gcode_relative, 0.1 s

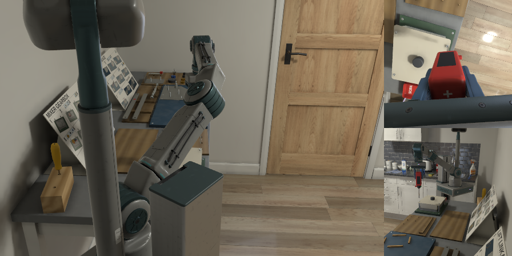R 264 -604 289, -1 0 -100, -58 -82 1, 42. Base. Camera -539 499 842, 55 -71 -44, -79 -61 1

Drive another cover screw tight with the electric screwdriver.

G91 G1 X0.0 Y0.0 Z0.0 A0.0 B0.0 C0.0 S32.0
